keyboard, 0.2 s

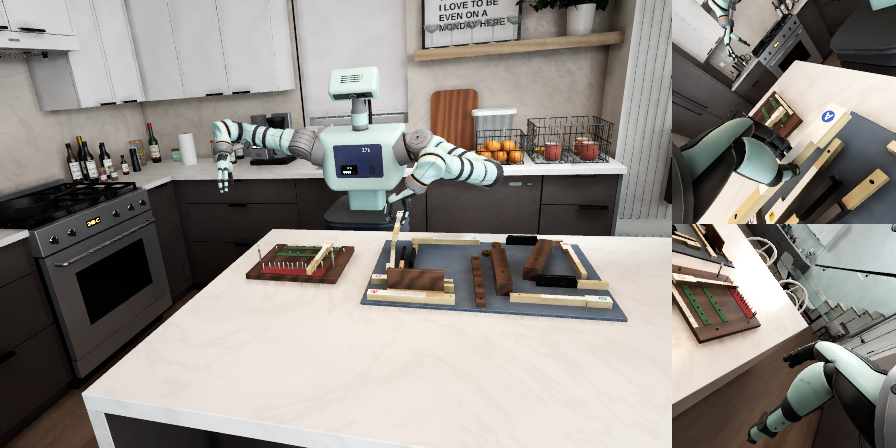R -397 327 1427, -1 100 0, -3 0 -100, 81, tips 13 -10 103, 20 89 104, 5 90 105. L 153 422 1205, -1 100 0, 97 1 -26, 8, tips 13 -30 104, 20 -51 105, 5 -50 105. Base. Camera 1450, -3 33 95, 100 8 0

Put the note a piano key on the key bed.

R> d2 r1 s1 L> d1 x8 B 0 1 0.0
